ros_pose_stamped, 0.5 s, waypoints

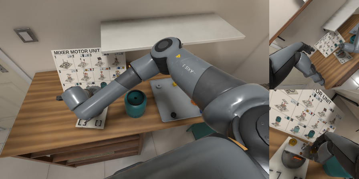R 514 55 1024, 1 0 -100, 84 -54 1, 15, tips 13 32 123, 25 62 124, 6 64 124, -14 43 57. L 390 329 1486, 0 1 -100, -94 34 0, 96, tips 17 13 122, 29 -106 123, 6 -107 125, -18 -107 121. Base. Head -20 54. Camera 119 -24 1590, 56 -20 -80, -34 -94 0
right_pose: {position: {x: 0.5143, y: 0.0553, z: 1.0242}, orientation: {x: 0.879, y: 0.477, z: 0.003, w: 0.003}}
right_gripper: {position: 0.0148}
right_thumb: {thumb_x: 0.0133, thumb_y: 0.0318, thumb_z: 0.1227}
right_index: {index_x: 0.0249, index_y: 0.0620, index_z: 0.1237}
right_middle: {middle_x: 0.0056, middle_y: 0.0642, middle_z: 0.1238}
right_ring: {ring_x: -0.0136, ring_y: 0.0429, ring_z: 0.0566}
left_pose: {position: {x: 0.3902, y: 0.3288, z: 1.4863}, orientation: {x: -0.572, y: 0.820, z: 0.002, w: 0.002}}
left_gripper: {position: 0.0960}
left_thumb: {thumb_x: 0.0169, thumb_y: 0.0127, thumb_z: 0.1219}
left_index: {index_x: 0.0291, index_y: -0.1060, index_z: 0.1235}
left_middle: {middle_x: 0.0056, middle_y: -0.1069, middle_z: 0.1246}
left_ring: {ring_x: -0.0180, ring_y: -0.1070, ring_z: 0.1210}
base: {forward: 0.0000, left: 0.0000, turn_left: 0.000}
head: {pan: -0.343, tilt: 0.935}

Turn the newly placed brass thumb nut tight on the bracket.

right_pose: {position: {x: 0.5144, y: 0.0541, z: 1.0264}, orientation: {x: 0.874, y: 0.486, z: 0.003, w: 0.003}}
right_gripper: {position: 0.0228}
right_thumb: {thumb_x: 0.0128, thumb_y: 0.0258, thumb_z: 0.1231}
right_index: {index_x: 0.0256, index_y: 0.0679, index_z: 0.1239}
right_middle: {middle_x: 0.0056, middle_y: 0.0693, middle_z: 0.1240}
right_ring: {ring_x: -0.0135, ring_y: 0.0425, ring_z: 0.0576}
left_pose: {position: {x: 0.3904, y: 0.3281, z: 1.4864}, orientation: {x: -0.572, y: 0.820, z: 0.003, w: 0.003}}
